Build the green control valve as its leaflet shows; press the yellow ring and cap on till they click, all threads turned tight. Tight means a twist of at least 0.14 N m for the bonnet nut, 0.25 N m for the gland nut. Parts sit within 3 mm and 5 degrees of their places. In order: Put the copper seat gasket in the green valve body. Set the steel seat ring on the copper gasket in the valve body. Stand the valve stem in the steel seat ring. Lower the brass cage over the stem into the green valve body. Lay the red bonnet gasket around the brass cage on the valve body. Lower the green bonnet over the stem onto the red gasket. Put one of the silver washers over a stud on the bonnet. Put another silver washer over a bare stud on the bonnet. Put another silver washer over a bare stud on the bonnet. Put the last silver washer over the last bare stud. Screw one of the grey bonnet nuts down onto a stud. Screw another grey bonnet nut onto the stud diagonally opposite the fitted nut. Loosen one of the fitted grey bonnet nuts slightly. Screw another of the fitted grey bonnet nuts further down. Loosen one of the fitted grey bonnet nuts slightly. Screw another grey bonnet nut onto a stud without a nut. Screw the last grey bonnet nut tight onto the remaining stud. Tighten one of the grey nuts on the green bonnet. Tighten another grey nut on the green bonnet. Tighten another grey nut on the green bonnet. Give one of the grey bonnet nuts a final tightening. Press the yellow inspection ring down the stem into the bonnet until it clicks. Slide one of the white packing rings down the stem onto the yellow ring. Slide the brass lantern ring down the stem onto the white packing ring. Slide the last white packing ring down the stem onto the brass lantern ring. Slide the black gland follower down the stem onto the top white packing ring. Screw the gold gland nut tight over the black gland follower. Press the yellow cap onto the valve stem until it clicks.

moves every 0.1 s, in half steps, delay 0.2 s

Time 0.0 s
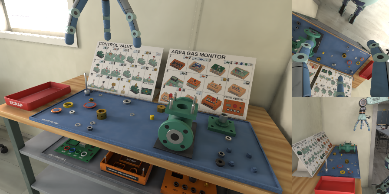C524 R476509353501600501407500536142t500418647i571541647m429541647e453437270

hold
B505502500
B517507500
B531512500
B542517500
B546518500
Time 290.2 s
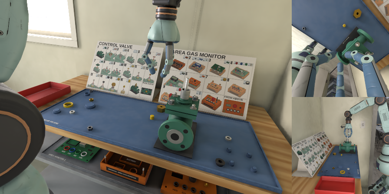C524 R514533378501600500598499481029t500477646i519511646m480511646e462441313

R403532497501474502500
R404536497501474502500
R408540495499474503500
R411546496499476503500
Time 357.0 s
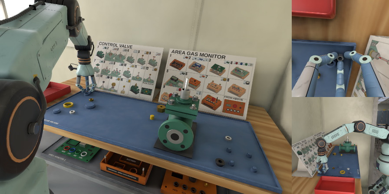C524 R425588460500600500571500570019t500484647i517509647m485509647e438499378

Rt500502499i497498499m503498499
Rt500506496i491495495m509495495
Rt500511493i485491490m515491490
Rt500514492i482490488m517490488
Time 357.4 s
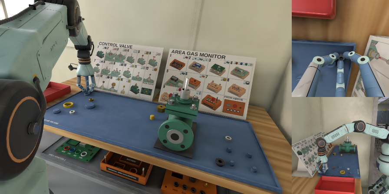C524 R425588460500600500571500570014t500487648i515509648m487508648e438499378

Ri483491490m516490489
Rm516490490
hold
hold
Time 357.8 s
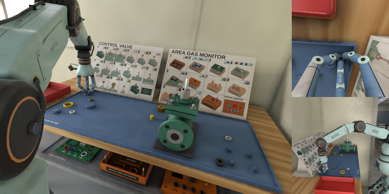C524 R425589460500600500571500570011t500488646i514508646m488507646e438499378

hold
hold
hold
hold
hold
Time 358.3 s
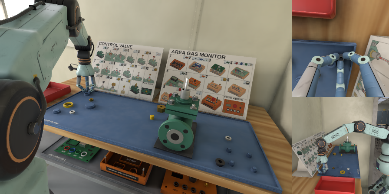C524 R425588460500600500571500570011t500488646i514508646m488507646e438499378

hold
hold
hold
hold
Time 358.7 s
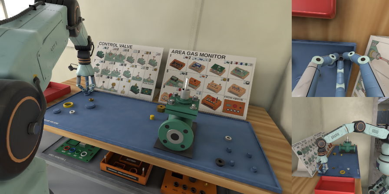C524 R425588460500600500571500570011t500488646i514508646m488507646e438499378

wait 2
R500488500
R500476500
R501460497500498500500
R505446496500494500500
R519430485500486500500
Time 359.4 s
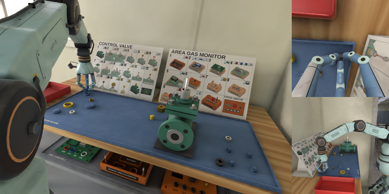C524 R425585459500600500571500570011t500488646i514508646m488507646e438498378

R536424468500480500500
R553426457500478500500
R564438447498476501500
R571448442498472501500
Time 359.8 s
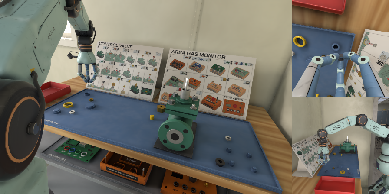C524 R431570455500600501563499578011t500488646i514508646m488507646e441486373

R572458441500472500500
R575462438499472498500
R574466436497472499500
R575470438498474501500
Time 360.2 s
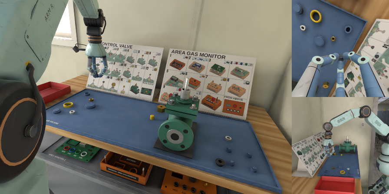C524 R444560444500600501547499588011t500488646i513508646m488507646e449469361

R577472437498474501500
R579472436497472499500
R577474437499472498500
R577474437499472498500
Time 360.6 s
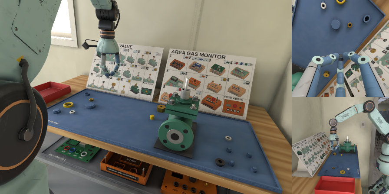C524 R463552428499600501525499597011t500488646i513508646m488507646e457458349

R578472435497472499500
R578472435498472501500
R577474437500472500500
R577474437499472498500
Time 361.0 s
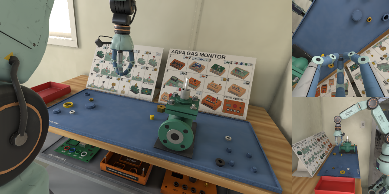C524 R481546413500600501504499600011t500488646i513508646m488507646e461450337

R579474436497472499500
R579474436497472499500
R577474437499472498500
R579474436499472498500
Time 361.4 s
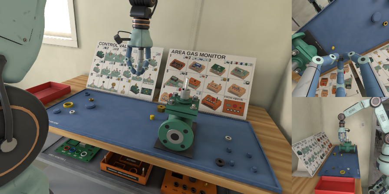C524 R498540399499600500482499598011t500488646i513508646m488507646e464446327

R579474436499472498500
R577474437500472500500m516489490
R579474436500472500500
R577474437497472499500
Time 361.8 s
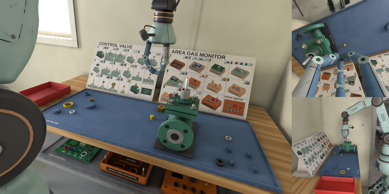C524 R515534385500600501461499592011t500488646i513508646m488507646e466443320

R579478436499472498500
R579492436499472498500
R574512441499472498500
R550546460499476498500
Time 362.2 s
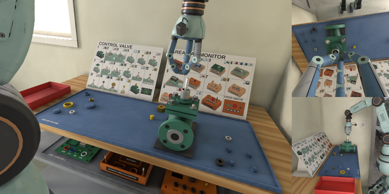C524 R532529371499600501442499582011t500488646i513508646m488507646e469443316

R528574479499482498500
R510576493497486499500
R502558499499490498500
R498532501
